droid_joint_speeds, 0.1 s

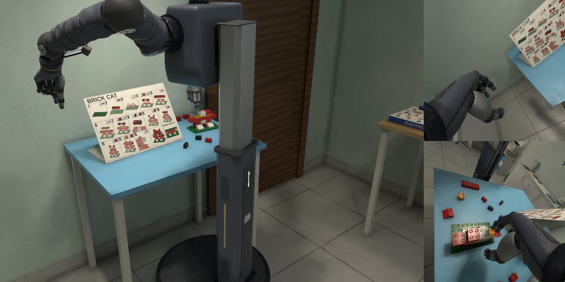R joints 30 64 -50 75 104 -87 -118, 375 -421 123, -5 -3 -100, -47 88 0, 49, tips 15 15 124, 23 78 126, 6 79 126, -10 40 66, -21 39 60. L joints 62 129 -77 131 114 -37 -28, 291 449 373, 0 0 -100, -94 34 0, 31, tips 15 -15 124, 15 -78 125, 6 -43 74, -10 -40 66, -21 -40 59. Torso joints 829. Base. Camera -778 1125 722, 52 -76 -39, -82 -57 -1

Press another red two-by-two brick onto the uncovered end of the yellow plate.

[0.12, -0.18, -0.01, -0.30, 0.12, 0.24, 0.49, 0.49, 0.000, 0.000, 0.000, 0.000, 0.000, 0.000, 0.000, 0.000, 0.000, 0.000, 0.000, 0.000, 0.000, 0.000, 0.000, 0.00, 0.00, -0.01, 0.00, -0.01, 0.01, 0.00, 0.68, 0.000, 0.000, 0.000, 0.000, 0.000, 0.000, 0.000, 0.000, 0.000, 0.000, 0.000, 0.000, 0.000, 0.000, 0.000, 0.004, 0.000, 0.000, 0.00]
